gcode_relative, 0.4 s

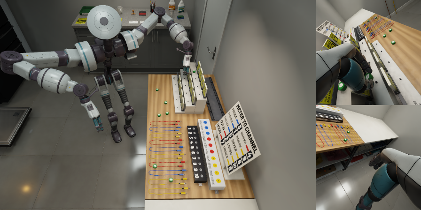R 578 -308 1097, 0 0 -100, 100 0 0, 119, tips 21 -14 152, 30 130 154, 6 130 155. L 351 619 1026, 5 -2 -100, -87 50 -5, 19, tips 21 -36 153, 30 -74 154, 6 -76 154. Base. Camera 1521 -386 2194, -58 35 -73, 51 86 1

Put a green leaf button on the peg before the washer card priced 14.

T2 G91 G1 X1.5 Y-1.9 Z-16.2 A-0.1 B1.0 C0.5 S3.9
T2 M100 (thumb) -0.1 2.3 1.3
T2 M100 (index) 0.5 -1.3 0.8
